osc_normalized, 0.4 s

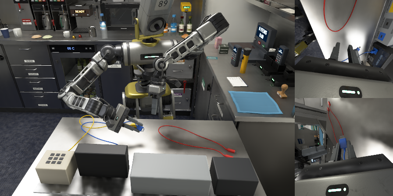R 444 -109 71, 10 85 -52, 37 -52 -77, 19. L 390 -27 112, 27 -15 -95, 84 -45 31, 26. Base. Camera 1204 -165 676, -85 11 -52, 13 99 -1

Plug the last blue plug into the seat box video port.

[0.233, -0.073, -0.064, -0.440, -0.211, -0.441, 1.00, -0.203, 0.220, -0.014, 0.124, 0.369, 0.488, 0.53, 0.000, 0.000, 0.000]
